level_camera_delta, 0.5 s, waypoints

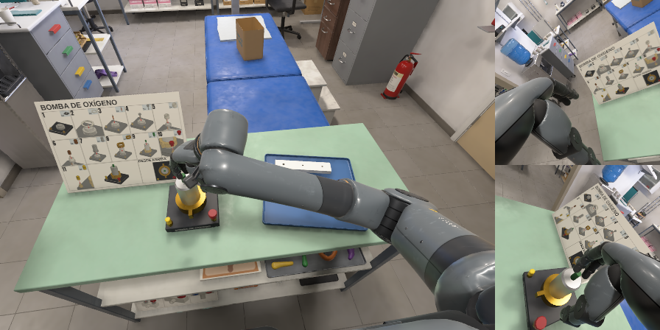R -134 465 339, -1 100 -1, -80 0 60, 60, tips 17 9 123, 27 85 124, 6 85 124, -13 40 66. L -460 223 171, 0 100 -1, 43 -1 -90, 96, tips 17 13 122, 29 -106 123, 6 -107 125, -18 -107 121. Base. Head -8 50. Camera 678, 0 77 64, 100 0 0

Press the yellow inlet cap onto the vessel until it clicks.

R603510531501487498501t500500500i500500500m500500500r500500500 L500500500 B500500500 E500500
